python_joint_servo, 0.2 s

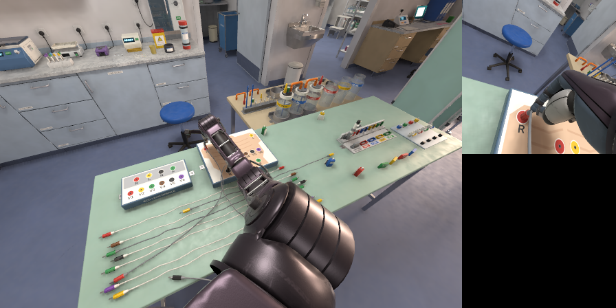R joints 21 33 14 80 10 -74 39, 515 -486 930, 12 8 -99, 59 -81 0, 0, tips 7 43 100, 15 38 102, 5 37 59, -8 34 52, -18 33 47. Torso joints 762. Base. Head -56 48. Camera 95 -70 1482, 37 -56 -74, -83 -55 0
arm.servo_j([0.366, 0.580, 0.236, 1.397, 0.170, -1.300, 0.675])
arm.gripper.move(0.000)
arm.move_thumb(0.007, 0.043, 0.100)
arm.move_index(0.015, 0.038, 0.102)
arm.move_middle(0.005, 0.037, 0.059)
arm.move_ring(-0.008, 0.034, 0.052)
arm.move_little(-0.018, 0.033, 0.047)
torso.move(0.762)
base.move(0.000, 0.000, 0.000)
head.move(-0.986, 0.830)

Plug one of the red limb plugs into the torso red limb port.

arm.servo_j([0.359, 0.577, 0.236, 1.396, 0.172, -1.296, 0.675])
arm.gripper.move(0.010)
arm.move_thumb(0.013, 0.025, 0.105)
arm.move_index(0.012, 0.058, 0.105)
arm.move_middle(0.005, 0.037, 0.063)
arm.move_ring(-0.008, 0.033, 0.053)
arm.move_little(-0.018, 0.033, 0.048)
